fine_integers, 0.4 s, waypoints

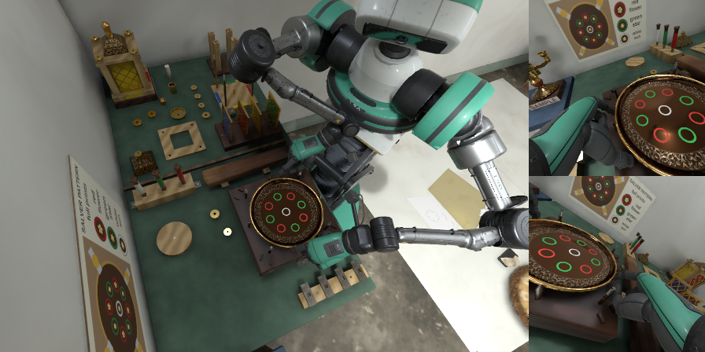R 323 -30 57, 21 -4 -98, 83 -52 20, 0, tips 33 73 99, 39 110 120, 5 40 64, -10 37 58, -22 37 54. L 480 157 71, -11 -35 -93, -95 31 0, 55, tips 15 0 125, 15 -95 126, 6 -44 68, -10 -41 60, -22 -40 54. Base. Camera 755 187 805, -40 -31 -86, -71 70 8
32309,-3023,5748,26133,14628,2422,0,3276,7322,9908,3886,10951,12042,519,4029,6384,-983,3745,5827,-2221,3721,5427,47953,15720,7134,16608,-22760,3179,5480,1476,17,12516,1474,-9532,12565,638,-4394,6753,-971,-4124,5992,-2156,-4027,5433,0,0,0

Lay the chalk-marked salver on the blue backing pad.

32065,-3371,5829,25955,14794,2365,47,3275,7703,9529,3300,10992,12114,518,3996,6340,-991,3748,5819,-2201,3756,5465,48083,16306,7112,16550,-22812,3161,5911,1566,398,12431,1538,-9717,12549,638,-4394,7352,-967,-4100,6320,-2164,-4013,5716,-7,-1,1
